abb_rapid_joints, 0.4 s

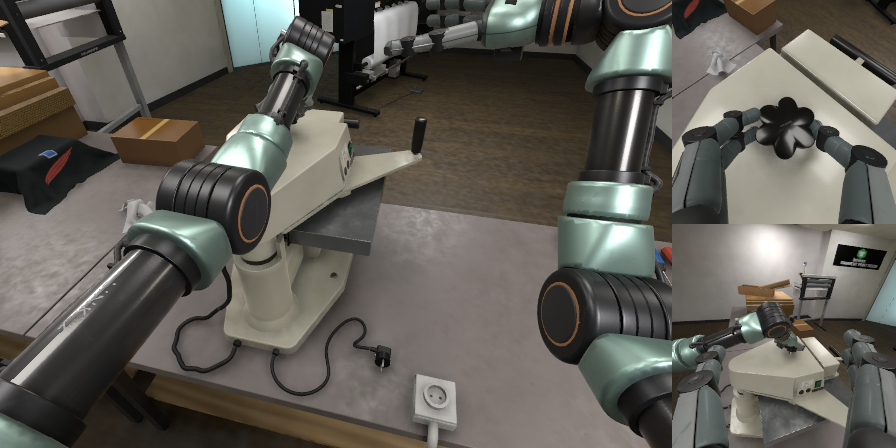R joints 71 -6 73 63 -86 49, 670 26 676, 32 93 -17, 94 -30 13, 126, tips 0 -75 145, 12 73 147, -12 74 147. L joints 83 -4 30 -29 -83 132, 811 300 460, 48 45 -75, 68 -73 0, 50, tips 0 34 145, 12 -33 146, -12 -33 146. Torso joints 805. Camera 139 19 774, 73 17 -66, 22 -97 0
T_ROB_R: MoveAbsJ [71.2,-5.9,73.1,63.3,-85.5,49.3], vmax, fine, tool0;
T_ROB_R: g_MoveTo 126.1;
T_ROB_R: Set_thumb [0.0,-75.3,145.5];
T_ROB_R: Set_index [11.5,73.4,146.9];
T_ROB_R: Set_middle [-11.5,74.1,146.8];
T_ROB_L: MoveAbsJ [82.9,-4.0,30.0,-29.4,-82.7,132.4], vmax, fine, tool0;
T_ROB_L: g_MoveTo 50.3;
T_ROB_L: Set_thumb [0.0,34.3,145.0];
T_ROB_L: Set_index [11.5,-33.0,146.4];
T_ROB_L: Set_middle [-11.5,-33.2,146.4];
Set_torso [804.8];

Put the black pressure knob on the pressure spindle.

T_ROB_R: MoveAbsJ [71.2,-5.9,73.0,63.4,-85.5,49.2], vmax, fine, tool0;
T_ROB_R: Set_thumb [0.0,-74.9,145.8];
T_ROB_R: Set_index [11.5,73.4,147.1];
T_ROB_R: Set_middle [-11.5,73.4,146.8];
T_ROB_L: MoveAbsJ [82.4,-4.1,29.9,-29.5,-82.3,132.6], vmax, fine, tool0;
T_ROB_L: g_MoveTo 35.3;
T_ROB_L: Set_thumb [0.0,19.5,141.7];
T_ROB_L: Set_index [11.5,-19.3,143.5];
T_ROB_L: Set_middle [-11.5,-19.4,143.6];
